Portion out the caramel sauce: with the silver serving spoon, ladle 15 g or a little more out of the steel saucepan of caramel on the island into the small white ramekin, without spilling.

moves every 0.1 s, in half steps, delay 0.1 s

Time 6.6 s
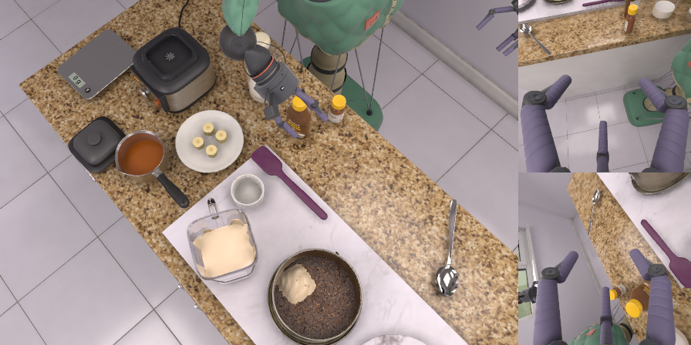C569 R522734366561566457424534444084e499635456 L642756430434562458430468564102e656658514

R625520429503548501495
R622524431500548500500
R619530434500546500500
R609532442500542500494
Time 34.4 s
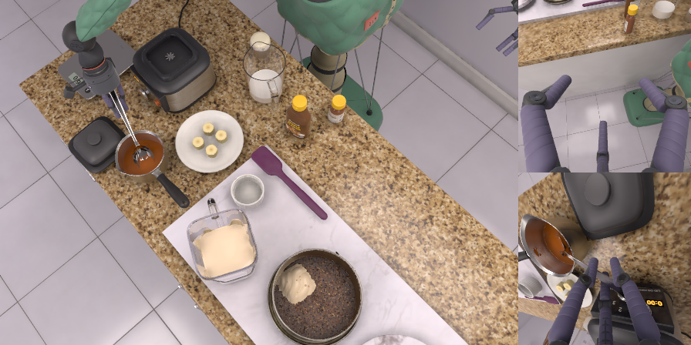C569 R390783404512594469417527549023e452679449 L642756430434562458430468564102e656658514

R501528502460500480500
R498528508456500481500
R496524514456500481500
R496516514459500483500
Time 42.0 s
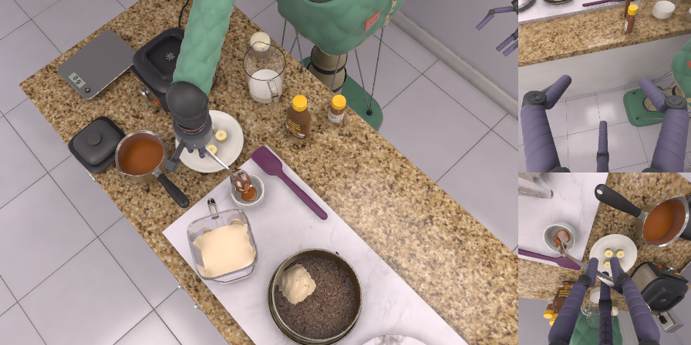C569 R453750359491600503401491490023e489655432 L642756430434562458430468564102e656658514

hold
hold
hold
hold
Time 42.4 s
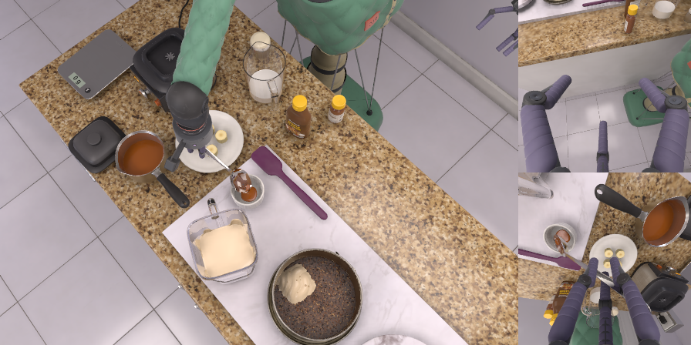C569 R453750359491600503401491490023e489655432 L642756430434562458430468564102e656658514

hold
hold
hold
hold
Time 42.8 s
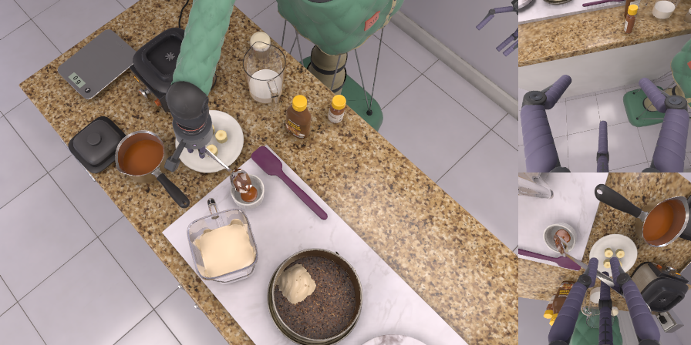C569 R453750359491600503401491490023e489655432 L642756430434562458430468564102e656658514

hold
hold
hold
hold
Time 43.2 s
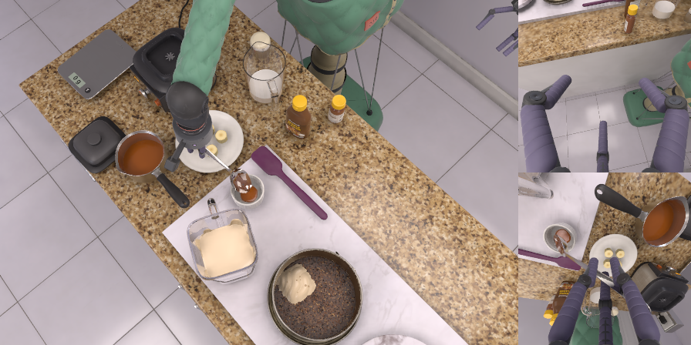C569 R453750359491600503401491490023e489655432 L642756430434562458430468564102e655658514

hold
hold
hold
hold
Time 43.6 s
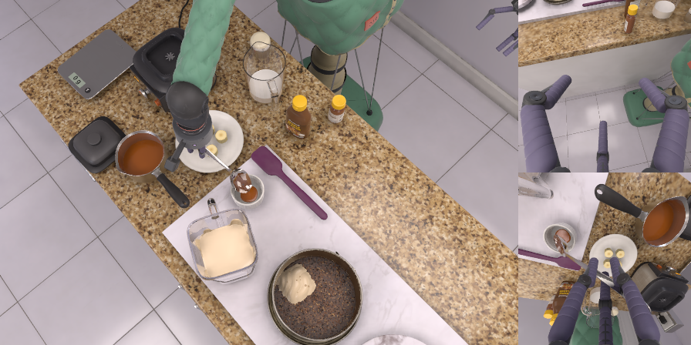C569 R453750359491600503401491490023e489655432 L642756430434562458430468564102e656658514

hold
hold
hold
hold
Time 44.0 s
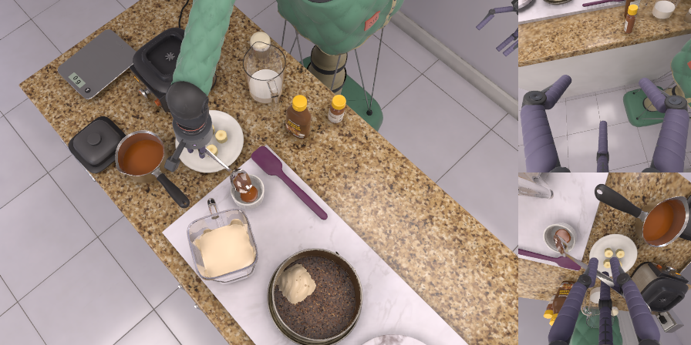C569 R453750359491600503401491490023e489655432 L642756430434562458430468564102e656658514

hold
hold
hold
hold
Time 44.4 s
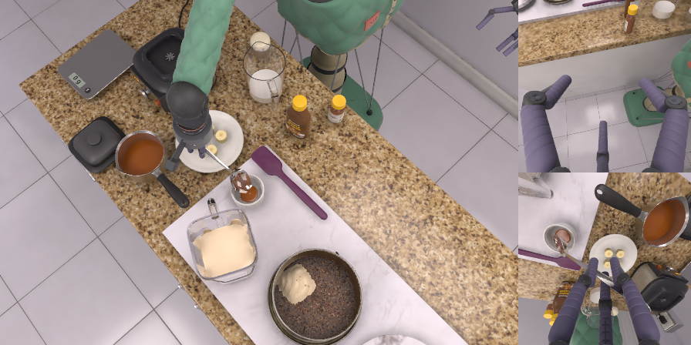C569 R453750359491600503401491490023e489655432 L642756430434562458430468564102e656658514

hold
hold
hold
hold
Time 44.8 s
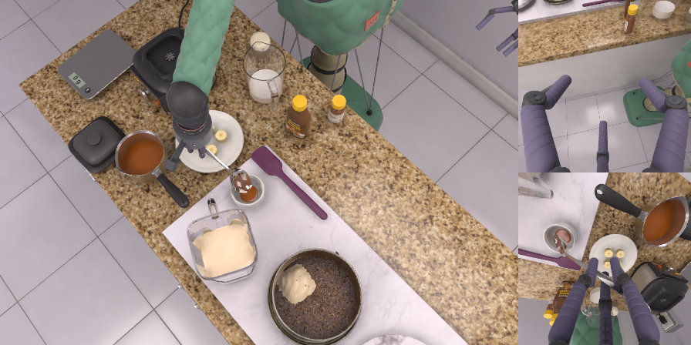C569 R453750359491600503401491490023e489655432 L642756430434562458430468564102e656658514

hold
hold
hold
hold
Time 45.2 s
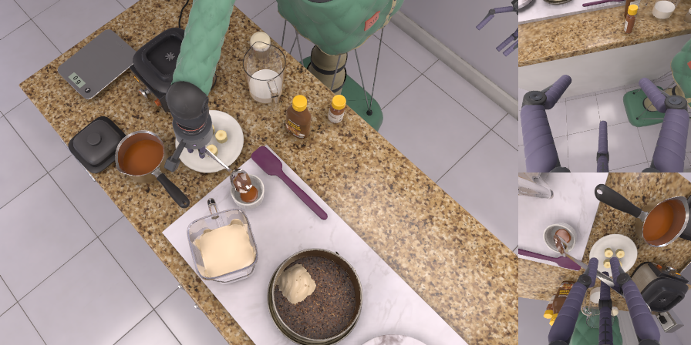C569 R453750359491600503401491490023e489655432 L642756430434562458430468564102e656658514

hold
hold
hold
hold
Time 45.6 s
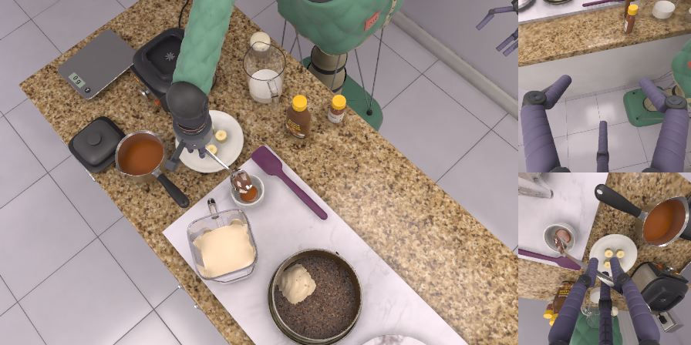C569 R453750359491600503401491490023e489655432 L642756430434562458430468564102e656658514

hold
R497502506497500495500
R490508510494500489500
R479520516489500479500
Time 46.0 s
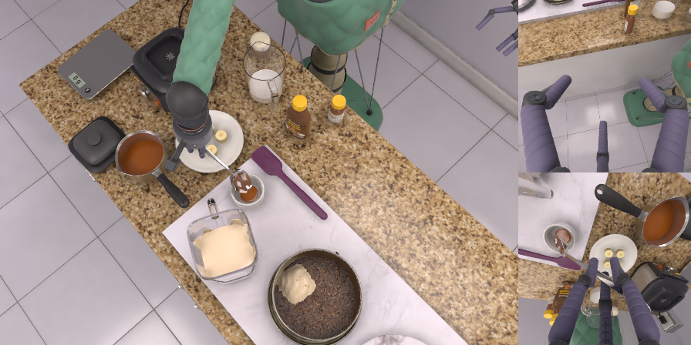C569 R453750359491600503401492490023e489655432 L642756430434562458430468564102e655658514

R472530520484500470500
R465540523480502463500
R463548524477502460500
R465552523475502457500
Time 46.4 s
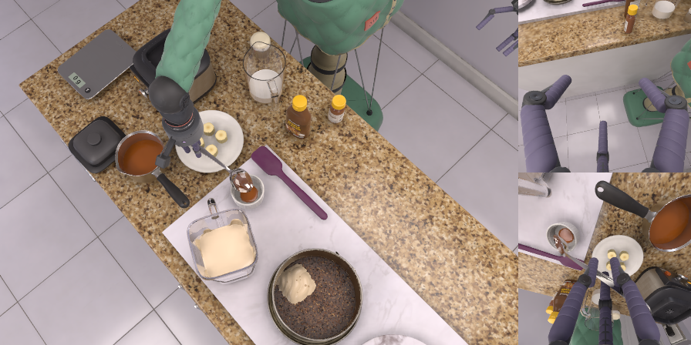C569 R449755361505600496401505491023e484657433 L642756430434562458430468564102e655658514

R467556522475500457500
R467556520474500455500
R467556520475500457500
R466554521475502457500
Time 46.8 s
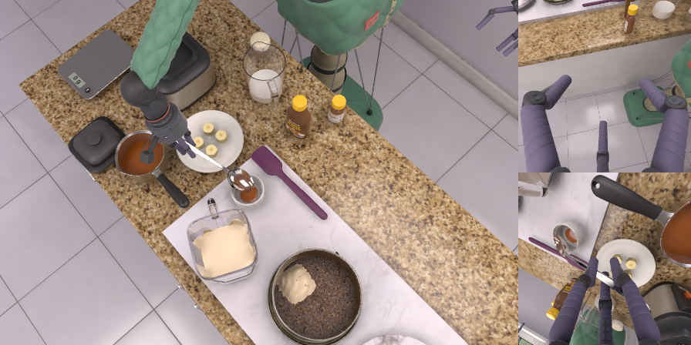C569 R444764364528595483404526489023e475664433 L642756430434562458430468564102e656658514

R461548525477506460500
R446534535478514467500
R429520549481520474500
R411506563485528481500
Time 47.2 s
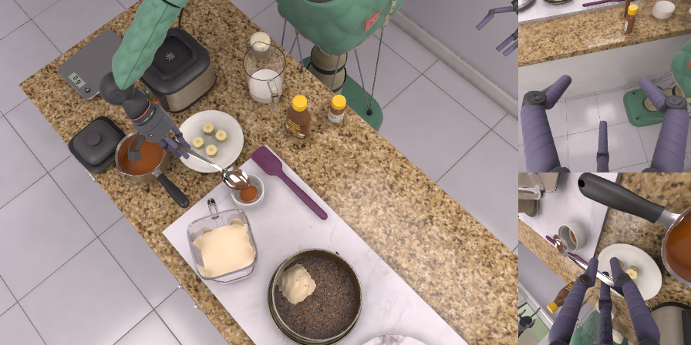C569 R438773367547583471412545487023e465675434 L642756430434562458430468564102e656658514

R400498572491532487500
R397496578494534492500
R394496582498534496500
R398496584500534500500
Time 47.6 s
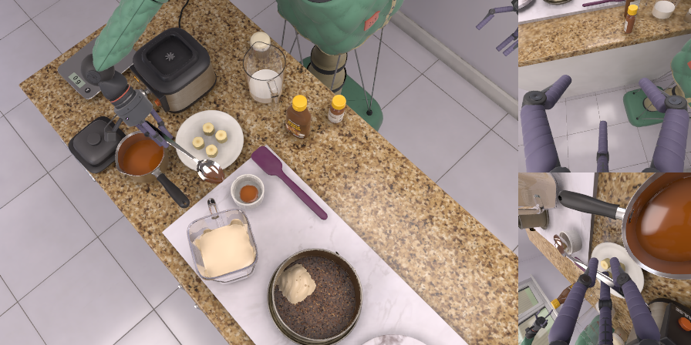C569 R423774377549577458415552497023e457679440 L642756431434562458430468564102e656658514

R399492586503534501500
R405490589505534504500e481504549
R409488592507534505500e484498547
R411486593508534507500
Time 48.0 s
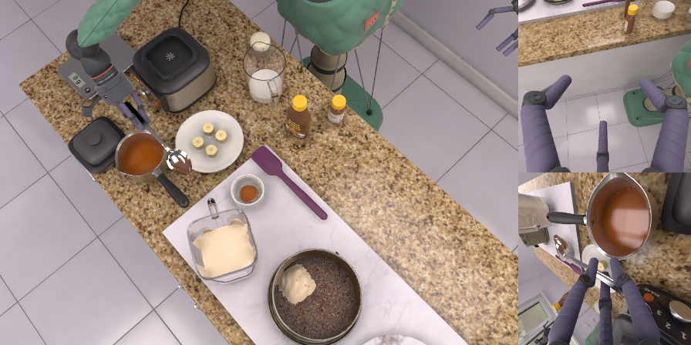C569 R406773392539578450416552516023e452680450 L642756430434562458430468564102e656658514

R413484592511534508500
R420482584514532509500
R432478573517528511500
R452474550525520514500
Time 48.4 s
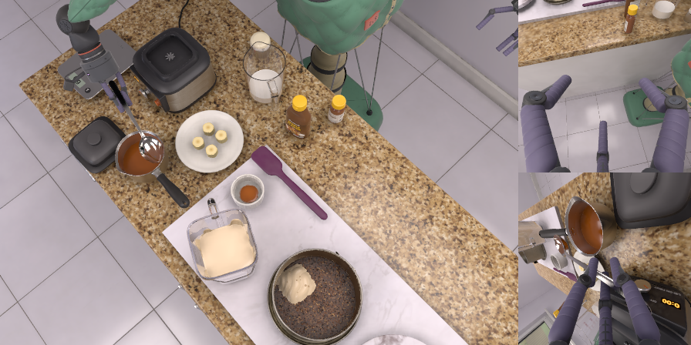C569 R392771405526582449418547534023e450678456 L642756430434562458430468564102e656658514

R473468530534512516500
R490464507540506520500
R501462493543502520500
R507464483544500522500
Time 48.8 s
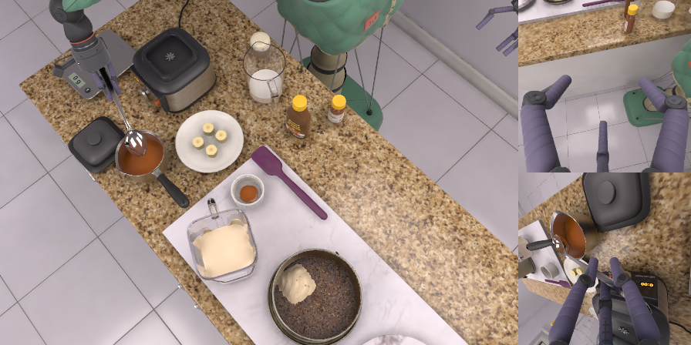C569 R388768410517590461418535546023e453673455 L642756430434562458430468564102e656658514

R509472479541500521500
R508492482534500518500
R505514488524500512500
R502542499509500504500
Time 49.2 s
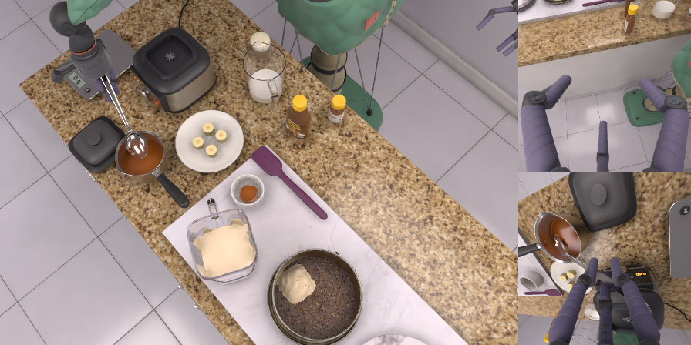C569 R389764407506598482416514552023e459668449 L642756430434562458430468564102e656658514

R497566506494500497500
R498578508480500492500
R500578504474500489500
R505566493471500488500
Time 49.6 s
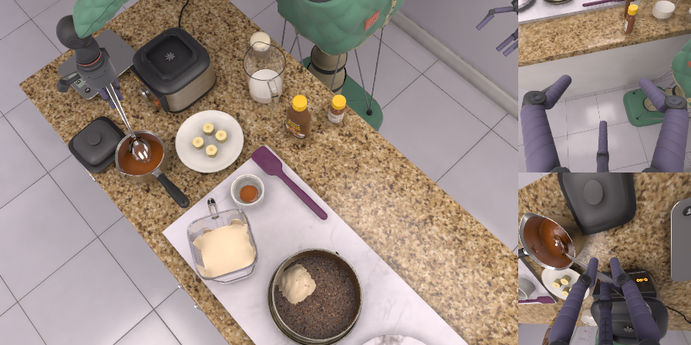C569 R389773406506599484416513552023e456672448 L642756430434562458430468564102e656658514

R510554485471500488500
R508540482470500486500
R509534484467500486500
R505530493464500483500
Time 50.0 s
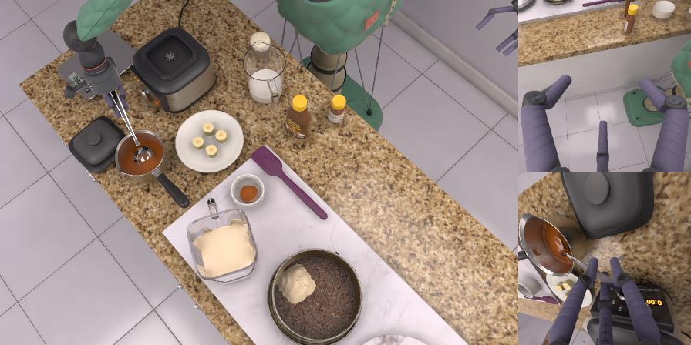C569 R390783404513594467417528548023e451681450 L642756430434562458430468563102e656658514

R501528502460500480500
R498526508457500480500
R497524511456500481500
R496516514459500483500
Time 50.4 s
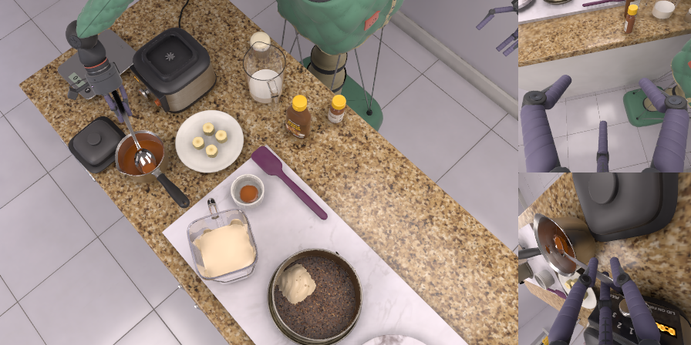C569 R390788403521584451420544541023e447687453 L642756430434562458430468564102e656658514

R495504516465502485500
R494484514476502490500
R495468516486500494500
R495468512
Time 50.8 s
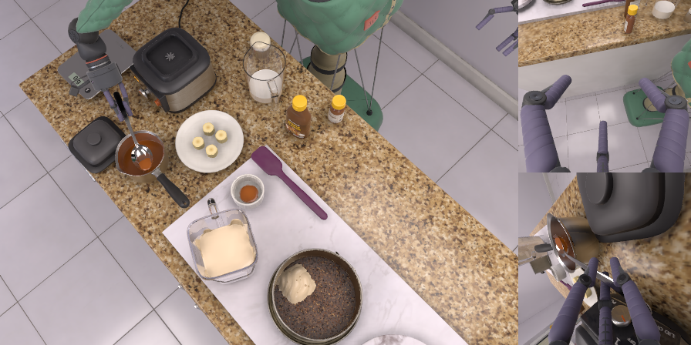C569 R390790405527571435425558532023e443695458 L642756430434562458430468564102e656658514

hold
R500490504
hold
hold
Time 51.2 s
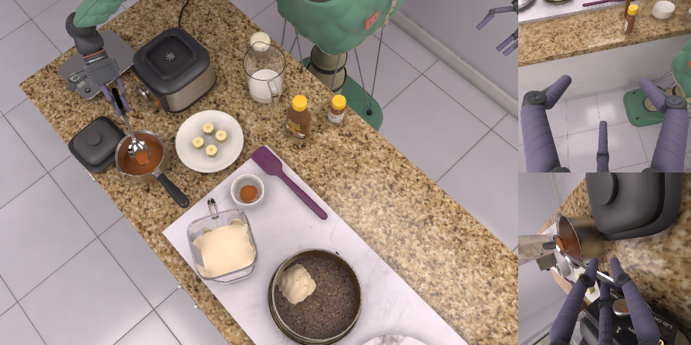C569 R389786406528569434425559530023e443694459 L642756430434562458430468564102e656658514

hold
hold
hold
hold
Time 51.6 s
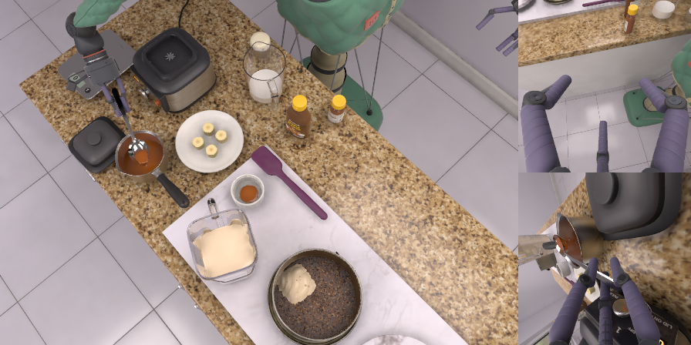C569 R389786406528569434425559530023e443694459 L642756430434562458430468564102e656658514

hold
hold
hold
hold
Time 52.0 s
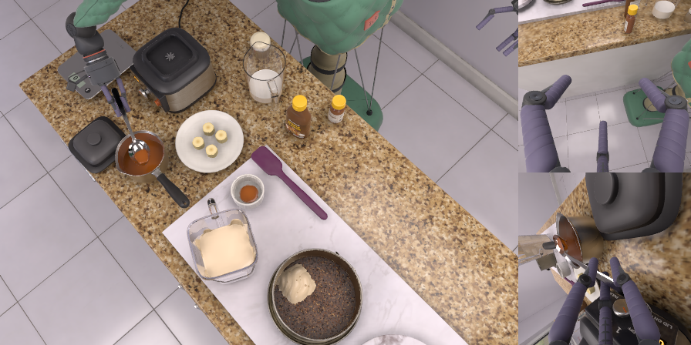C569 R389786406528569434425559530023e443694459 L642756430434562458430468564102e656658514

hold
hold
hold
hold
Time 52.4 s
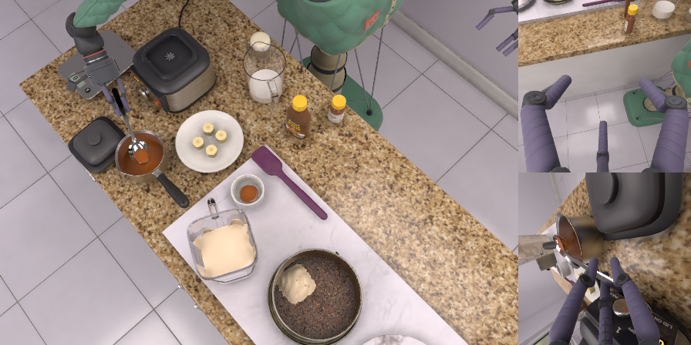C569 R389786406528569434425559530023e443694459 L642756430434562458430468564102e656658514

hold
R507490496499498498500
R516484487499494498500
R532472471499486498500
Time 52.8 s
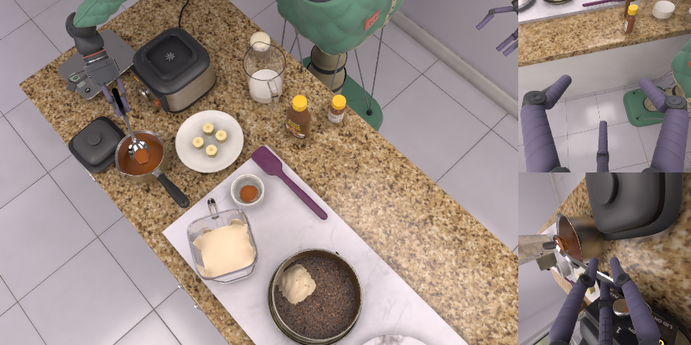C569 R389786406528569434425559530023e443694459 L642756430434562458430468564102e656658514

R549462456500480500500
R563456444500476500500
R573454436498472501500
R578454433497470499500
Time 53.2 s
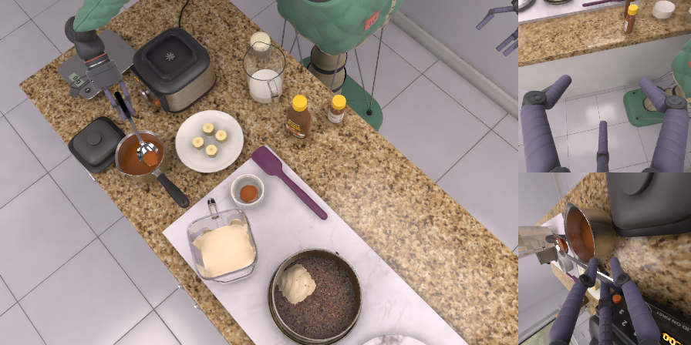C569 R396782400534569437423559523023e445690455 L642756430434562458430468563102e656658514

R581458432499470498500
R585462430499470498500
R588470431499470498500
R591480433499470498500
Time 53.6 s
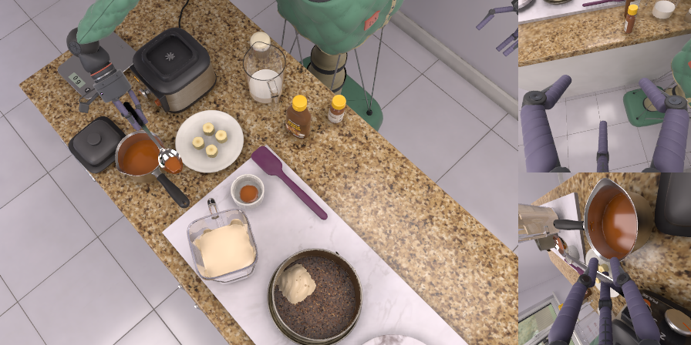C569 R408776388544569443420559511023e450685449 L642756430434562458430468564102e656658514

R594488434499470498500
R597492435497468499500
R599494436497468499500
R602494436500468500500
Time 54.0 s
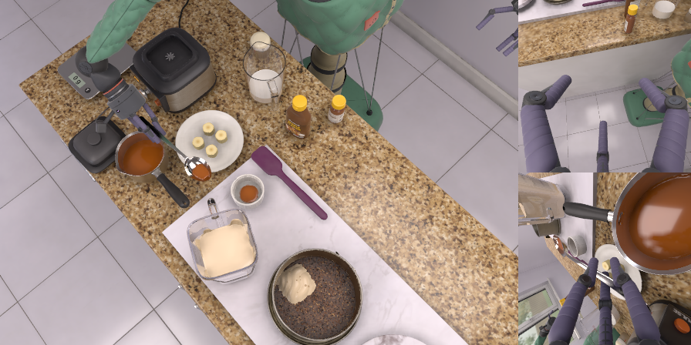C569 R424774376554569452420560496023e456683440 L642756430434562458430468563102e656658514

R602494441500470500500
R589486450503474505500
R571480462507480512500
R542468477512486523500
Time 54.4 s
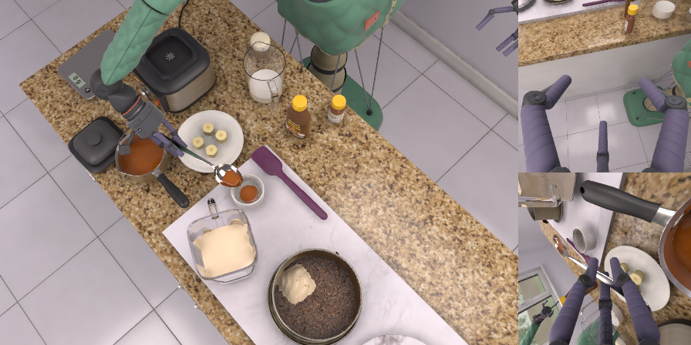C569 R438773367560570460421559484023e460682435 L642756430434562458430468563102e656658514

R522460490517492532500
R508452498521496539500
R503448501523498542500
R504446500524500544500
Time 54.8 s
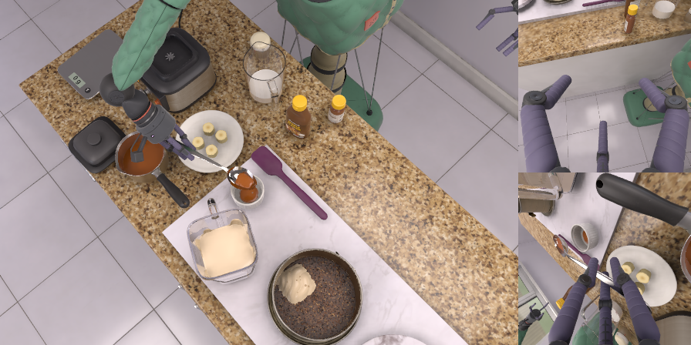C569 R443769364551581470414548484023e467673433 L642756430434562458430468564102e656658514

R510446497524500544500
R517444493524500544500
R522444490524500544500
R527446488524500544500
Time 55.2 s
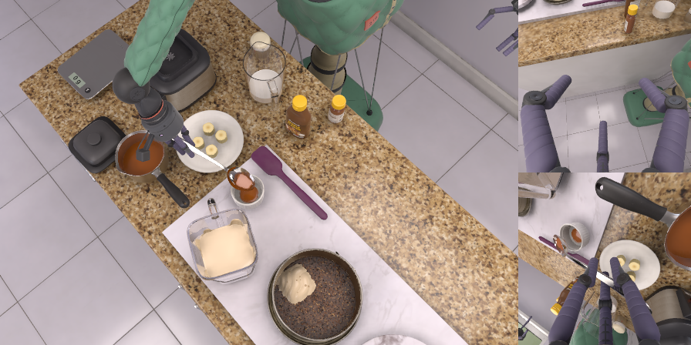C569 R444761363529594482405528489023e476663434 L642756430434562458430468563102e656658514

R531448486523500542500
R534454484522500541500
R534458482519500540500
R529468487514500531500
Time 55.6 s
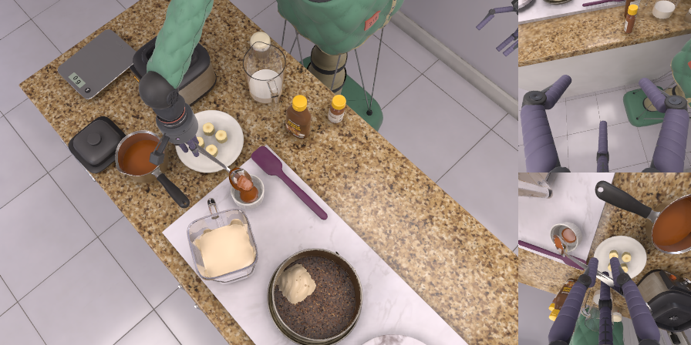C569 R449754361506600495401506491023e484656434 L642756430434562458430468564102e656658514

R522476490510500522500
R512486496507500512500
hold
hold
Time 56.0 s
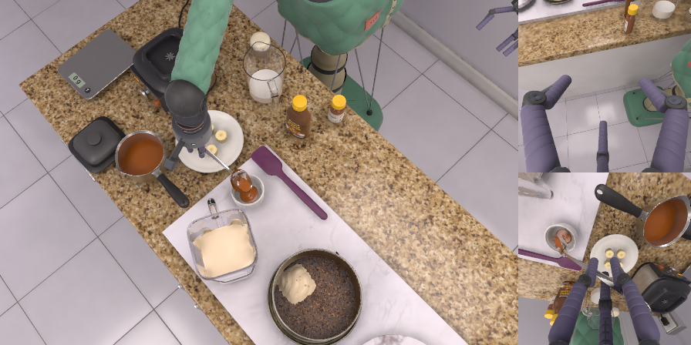C569 R453750359491600502401492491023e489655432 L642756430434562458430468564102e656658514

hold
hold
hold
hold
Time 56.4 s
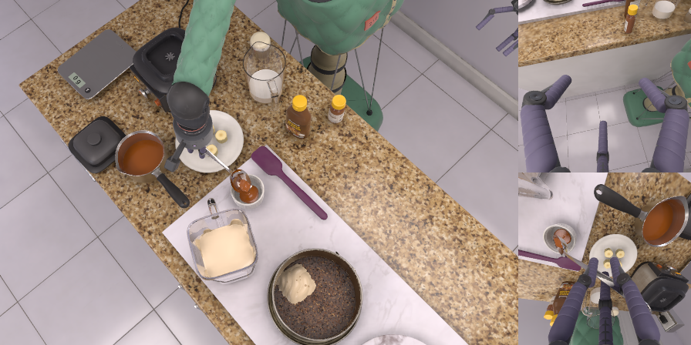C569 R453750359490599503401491491023e489655432 L642756430434562458430468564102e656658514

hold
hold
R501496506
hold
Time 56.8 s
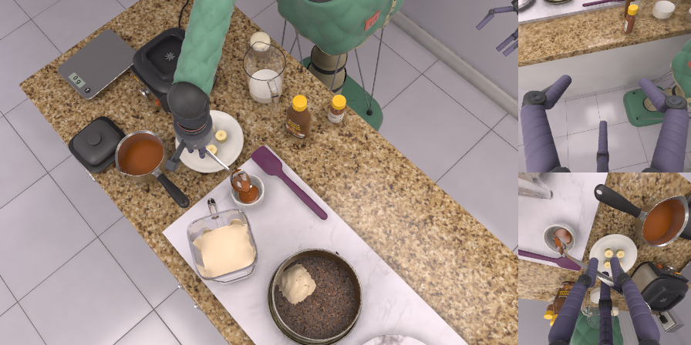C569 R453750359490599503401491491023e489655432 L642756430434562458430468563102e656658514

hold
hold
hold
hold
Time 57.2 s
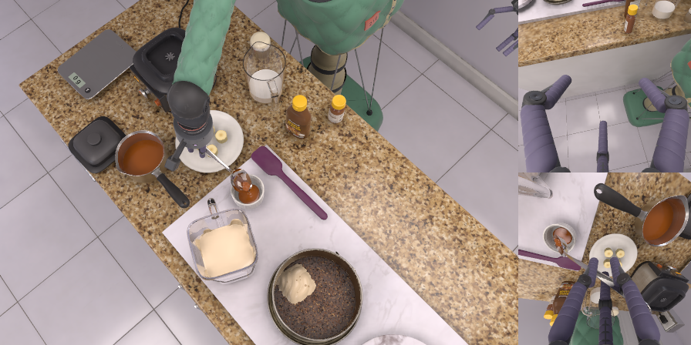C569 R453750359490599503401491491023e489655432 L642756430434562458430468564102e656658514

hold
hold
hold
R496500505497500495500
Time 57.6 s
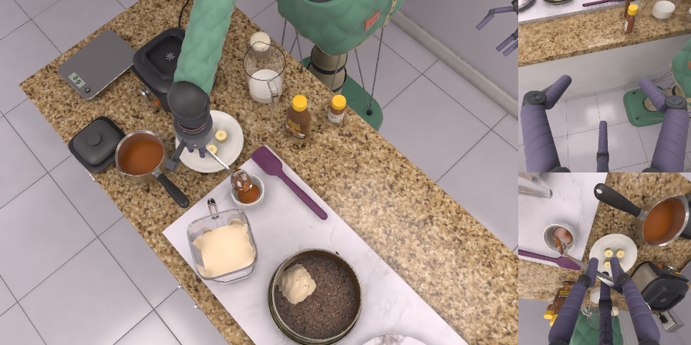C569 R453750359490599503401491491023e489655432 L642756430434562458430468564102e656658514

R489508508494500489500
R479520516489500479500
R472530520484498470500
R465540523480498463500
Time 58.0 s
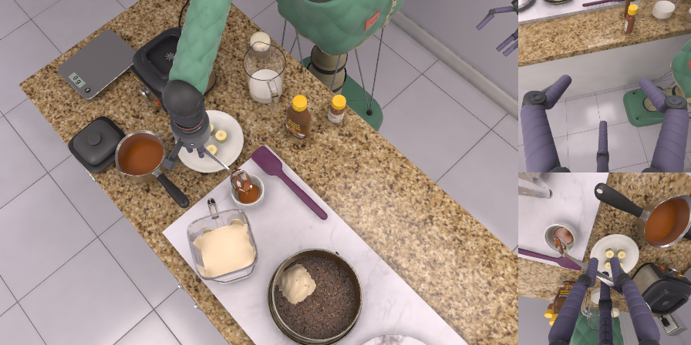C569 R452752359495600501401495491023e488655432 L642756430434562458430468564102e656658514

R462546522477500458500
R464550522476500456500
R466554521474500455500
R467554520474500455500
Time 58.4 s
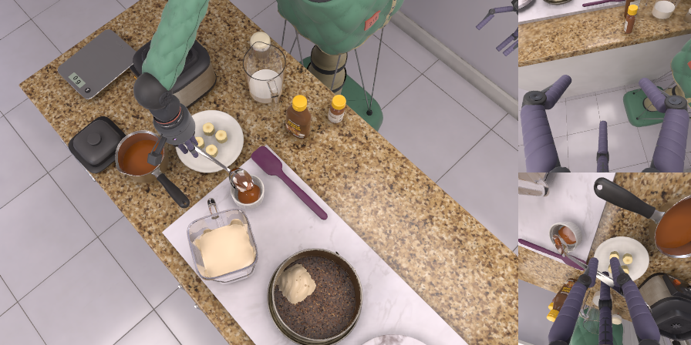C569 R447759363517598490402516490023e480659433 L642756430434562458430468564102e656658514

R469556519474502455500
R467554520475504457500
R462548522477506460500
R446534535478512467500
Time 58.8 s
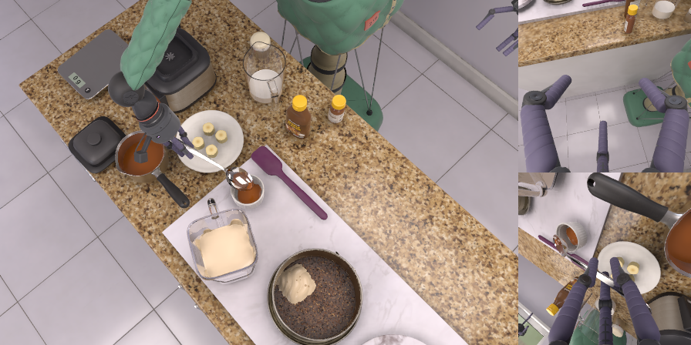C569 R441770365542588476409540487023e467672433 L642756430434562458430468564102e656658514

R428520548481520474500
R410508561485526481500e449544541
R400500572491532487500
R397498578494534492500
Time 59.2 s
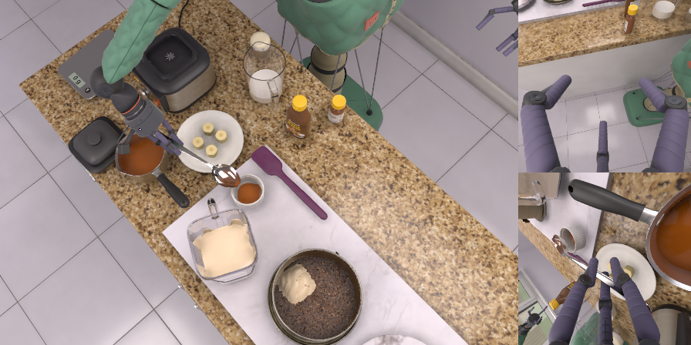C569 R430774372551578463415551491023e459680438 L642756430434562458430468564102e656658514

R394496582498534496500
R398496584500534500500
R399494586503534501500
R402490589505534504500
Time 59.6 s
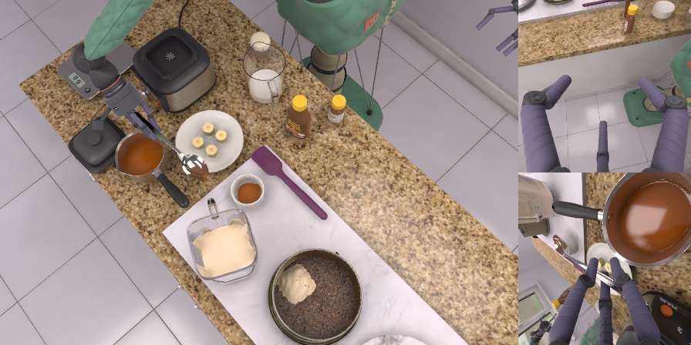C569 R415774383546576454415553504023e454681444 L642756430434562458430468564102e655658514

R406488591507534505500
R410486591510534506500
R415484591511534508500
R422480583514532509500
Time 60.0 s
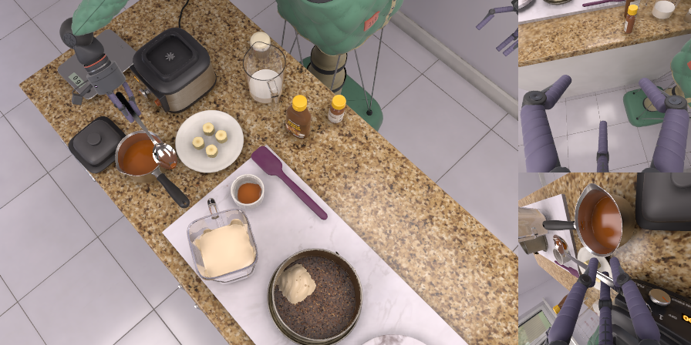C569 R400773397535579449417551522023e451680451 L642756430434562458430468564102e655658514

R432478573517528511500
R450474551525520514500
R470470529532512517500
R489466508538506520500
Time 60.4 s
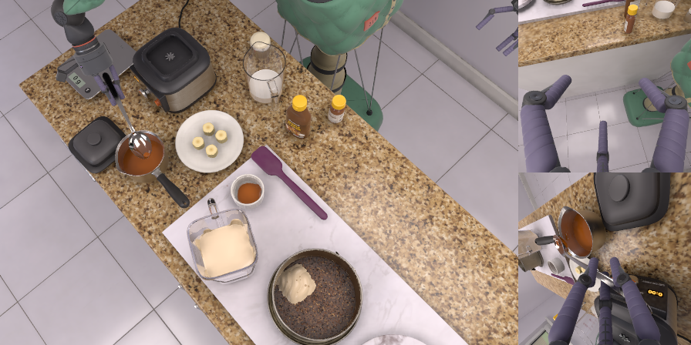C569 R389770408522585452419543539023e450677456 L642756431434562458430468564102e656659514

R501462493543502520500
R508464485544500522500
R509472479543500520500
R508492482534500518500
